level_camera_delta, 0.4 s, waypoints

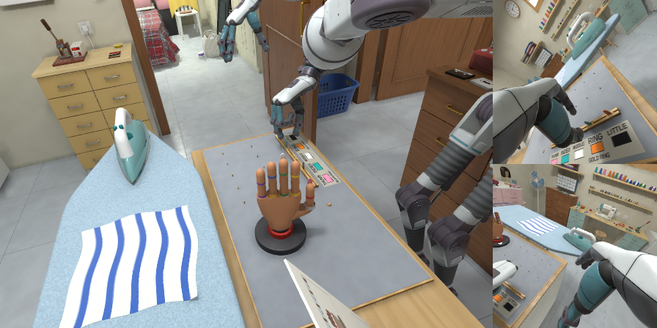R -27 306 1045, 12 97 -23, -89 0 -45, 119, tips 21 -14 152, 30 130 154, 6 130 154. L 84 498 821, -1 94 -35, 88 18 44, 19, tips 21 -31 153, 22 -86 155, 9 -55 92. Camera 573, -6 60 80, 100 10 0

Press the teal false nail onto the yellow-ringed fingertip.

R501500501t500500500i500500500m500500500 L497509501502500501499t500500500i500501499m500500500
